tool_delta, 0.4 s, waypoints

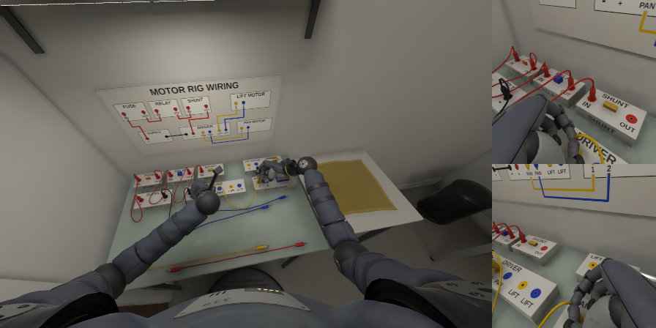R 54 616 411, -61 73 -30, -42 2 91, 0, tips 18 39 105, 19 51 106, 6 45 62, -10 43 56, -22 42 51. L -158 617 374, 24 83 50, 91 -1 -42, 0, tips 18 -40 105, 20 -52 107, 7 -45 63, -10 -43 56, -22 -42 50. Base. Camera 677, 0 78 63, 100 0 0

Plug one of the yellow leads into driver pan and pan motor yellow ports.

R503499497502500501500t501511495i502492495m500500502r500499501l500499501 L503499497500498500500t501490495i501509494m500501503r500501502l501501502 B500500500
